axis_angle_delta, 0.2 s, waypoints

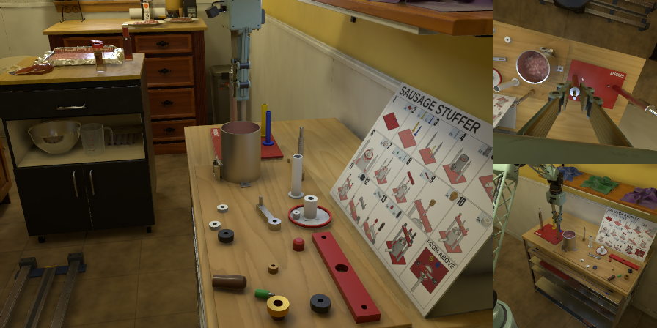R 829 220 1067, 0 0 -100, -9 100 0, 24. Base. Camera 655 -947 1378, 14 90 -41, 99 -16 -1

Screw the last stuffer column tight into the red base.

position: 0.2 0.1 0.0; rotation: 0.00 -0.01 -1.00 21.0; gripper: 0.0
base: 0.0 0.0 0.0
